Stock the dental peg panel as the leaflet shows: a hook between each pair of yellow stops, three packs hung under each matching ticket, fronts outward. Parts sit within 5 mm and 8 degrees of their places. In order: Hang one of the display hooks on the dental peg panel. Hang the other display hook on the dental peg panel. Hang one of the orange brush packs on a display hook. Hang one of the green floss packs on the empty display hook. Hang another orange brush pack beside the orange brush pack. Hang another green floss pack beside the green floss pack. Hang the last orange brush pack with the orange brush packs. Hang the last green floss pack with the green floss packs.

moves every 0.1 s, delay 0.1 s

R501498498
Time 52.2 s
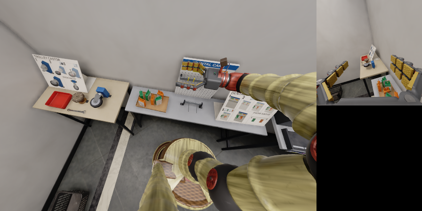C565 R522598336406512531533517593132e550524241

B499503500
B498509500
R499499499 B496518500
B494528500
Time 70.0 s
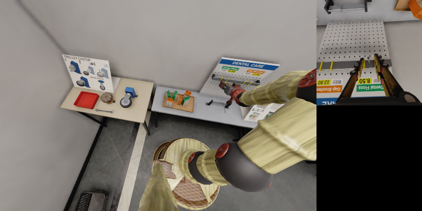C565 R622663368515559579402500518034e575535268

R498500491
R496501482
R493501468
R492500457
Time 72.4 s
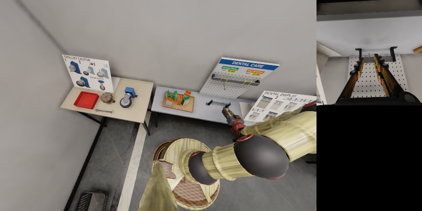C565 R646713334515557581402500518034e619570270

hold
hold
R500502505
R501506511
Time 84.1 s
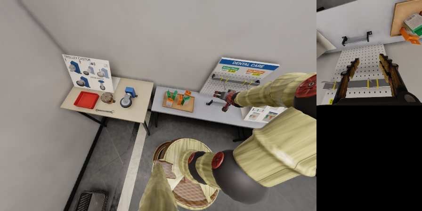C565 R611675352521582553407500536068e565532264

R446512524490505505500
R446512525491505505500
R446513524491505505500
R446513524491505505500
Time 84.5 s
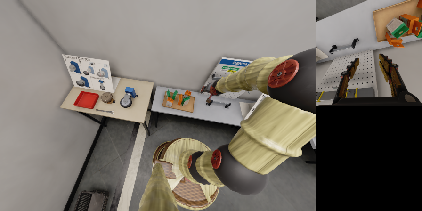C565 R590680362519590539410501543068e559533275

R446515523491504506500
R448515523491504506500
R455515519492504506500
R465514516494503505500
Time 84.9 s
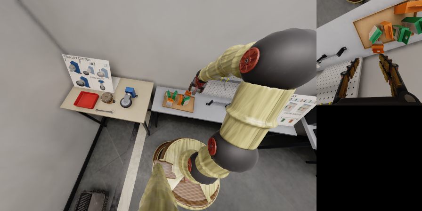C565 R570686371516595526413501549068e552537288

R480515508497502504500
R492515504
R499510500
hold
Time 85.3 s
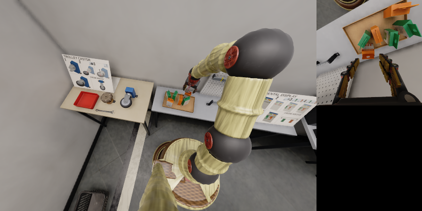C565 R564692374514597522414500551068e551541294

hold
R500498499500500500500
hold
R501499499
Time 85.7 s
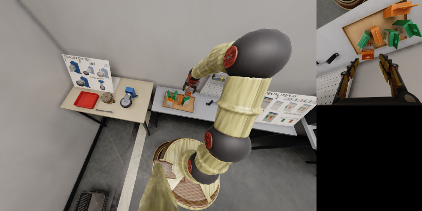C565 R564692374513597522414500551068e551541294

hold
hold
hold
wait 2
R501498499
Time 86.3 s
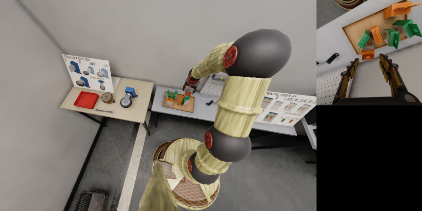C565 R564692374513597522414500551068e551541294

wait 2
R503505498
R504512497500499500500
R504523497
R502529498
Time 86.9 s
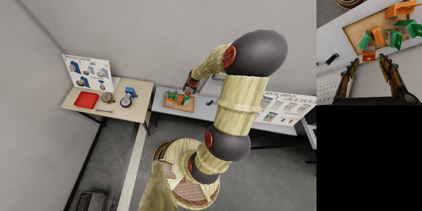C565 R565697374513597522413500550068e552544298

R501532498
R501529498
R501521499e501516519
R501515498e501512515
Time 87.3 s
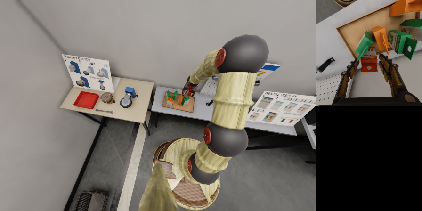C565 R565709373513597522413501550068e552551305

R501506499e500508509
Re500506505
hold
hold
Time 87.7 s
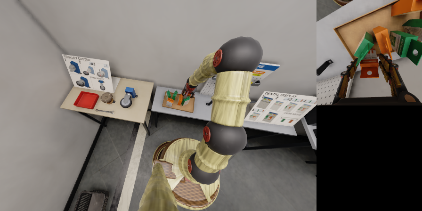C565 R565712373513597522413500550068e552552306

hold
R501499499500500499485
hold
hold
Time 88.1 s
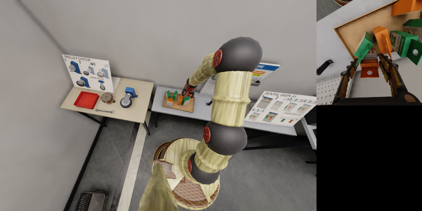C565 R565712373514597522413501550068e552553306

hold
hold
hold
hold
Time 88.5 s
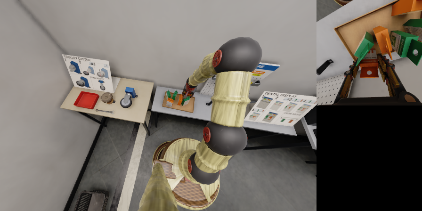C565 R565712373514597522413501550055e552553306

hold
R500494498
R500484498
R502474498
R507466495500499501500
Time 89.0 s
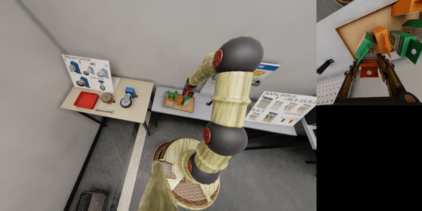C565 R565708373514596522413501550055e552549303

R517466489500498501500
R531467484500497500500
R542472478500496500500
R548475475500495500500
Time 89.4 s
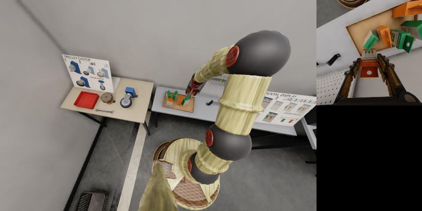C565 R574695369513596523412501547055e557540292

R551479473499495500500
R552481473499495500500
R552483473500495500500
R552484472500495500500
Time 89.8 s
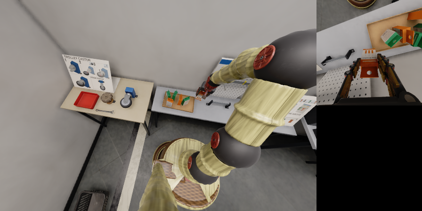C565 R593687359511597524409500541055e566535282

R552485471500494500500
R553485472499494499500
R553486472499494499500
R553486473499495499500
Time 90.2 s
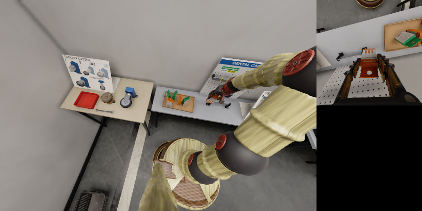C565 R614682348508597525406500533055e573533274

R553487473500495499500
R553487474500495499500
R554486475500495499500
R554486477499495499500
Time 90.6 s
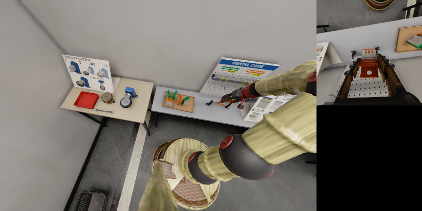C565 R635677338506596526404499526055e581534268

R550487482499495499500
R543489489499495499500
R533491500
R522494512500498499500
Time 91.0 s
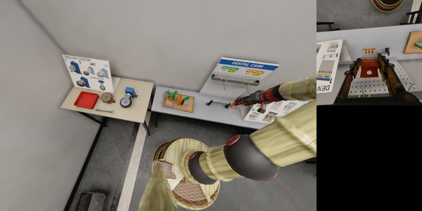C565 R654673332504596526402499519055e589536267

R512496519
R505498520
R502497514
R500498507
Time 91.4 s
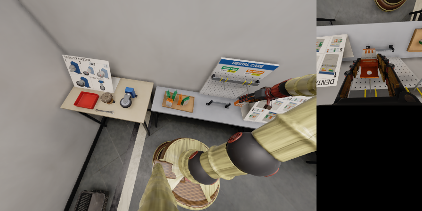C565 R659672339504597526402500518055e591539270

hold
hold
hold
hold
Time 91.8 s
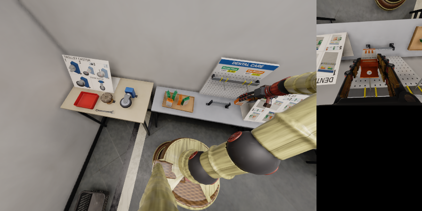C565 R659672340505596526402500518055e592539271

hold
hold
R498498499
R497498499
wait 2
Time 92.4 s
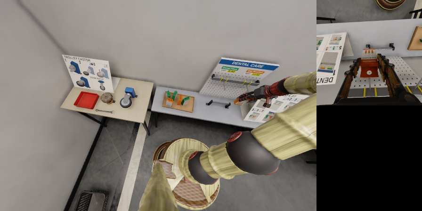C565 R659672340505596526402500518055e591539271

hold
R500497504
R502496509
R503497513500500499500
R503499516
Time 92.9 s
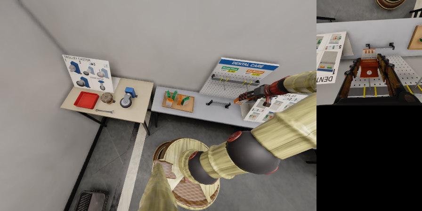C565 R660671343505596526402500518055e592540273

R503500520501500499500
R503499524501500499500
R504499527
R504500529500500499500
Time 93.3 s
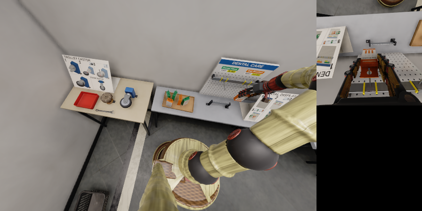C565 R662672351506596526402501518055e594543278

R504500526
R503500521
R501500514
R501499510
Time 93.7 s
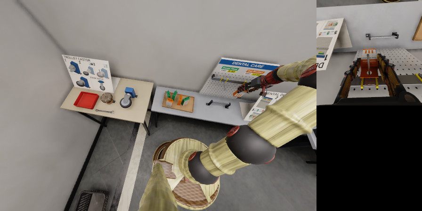C565 R663673361506596526402501519055e596547283

R500499504
hold
hold
hold
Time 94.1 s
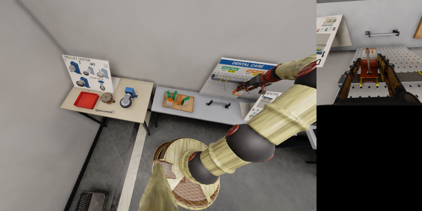C565 R664673363506596526402502518055e596548284

R499498499500500500513
hold
hold
hold
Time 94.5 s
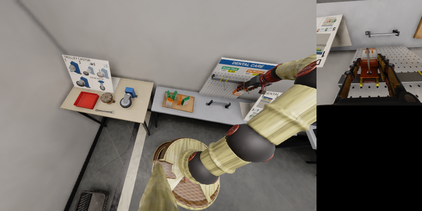C565 R664673363506596526402501518056e597548284

R498498499
hold
hold
hold
R498498495
